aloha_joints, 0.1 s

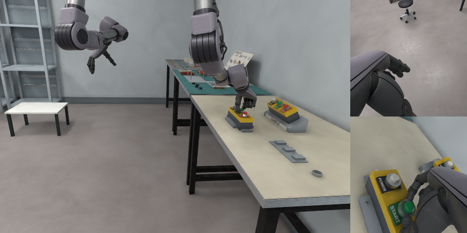R joints -19 12 88 -11 -37 38, 347 -385 861, 0 1 -100, 92 -40 -1, 13, tips 15 26 108, 23 65 109, 5 43 71, -11 40 63, -27 38 57. L joints -27 -4 126 -30 -96 123, 251 345 1023, 40 -8 -92, 49 -82 28, 96, tips 15 12 123, 26 -105 124, 5 -106 125, -16 -106 122, -40 -102 103. Torso joints 679. Base. Camera -776 -497 1211, 87 36 -34, 39 -92 4
[-0.473, -0.074, 2.201, -0.517, -1.671, 2.145, 1.00, 0.015, 0.012, 0.123, 0.026, -0.105, 0.124, 0.005, -0.106, 0.125, -0.016, -0.106, 0.122, -0.040, -0.102, 0.103, -0.328, 0.202, 1.531, -0.186, -0.638, 0.655, 0.14, 0.015, 0.026, 0.108, 0.023, 0.065, 0.109, 0.005, 0.043, 0.071, -0.011, 0.040, 0.063, -0.027, 0.038, 0.057, 0.679, 0.000, 0.000, 0.000]

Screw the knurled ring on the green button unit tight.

[-0.473, -0.073, 2.201, -0.516, -1.672, 2.144, 1.00, 0.015, 0.012, 0.123, 0.026, -0.105, 0.124, 0.005, -0.106, 0.125, -0.016, -0.106, 0.122, -0.040, -0.102, 0.103, -0.285, 0.118, 1.474, -0.498, -0.794, 1.119, 0.00, 0.017, 0.035, 0.105, 0.022, 0.058, 0.106, 0.005, 0.043, 0.068, -0.011, 0.040, 0.061, -0.027, 0.038, 0.056, 0.679, 0.000, 0.000, 0.000]
